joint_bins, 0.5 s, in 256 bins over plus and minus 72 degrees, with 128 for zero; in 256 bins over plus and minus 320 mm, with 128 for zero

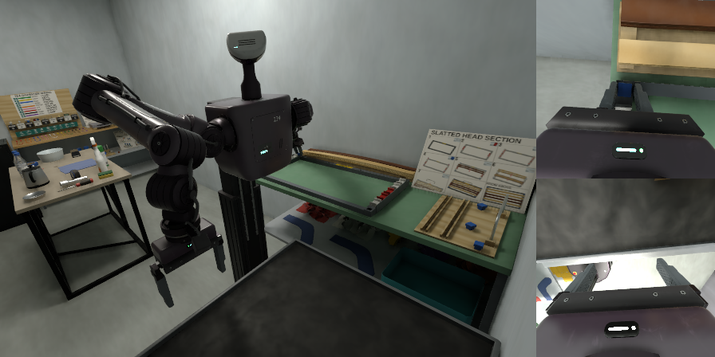R joints -4 124 -7 107 -69 29 111, 386 -475 1043, 0 0 -100, 0 -100 0, 110. L joints 103 123 99 33 64 -8 21, -350 698 844, -1 37 -93, 100 0 -1, 31. Torso joints 734. Base. Camera 809 -625 1441, -69 60 -40, 69 72 -9

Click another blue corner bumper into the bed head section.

128 128 128 128 128 128 128 255 123 123 127 136 133 124 126 71 128 128 128 128
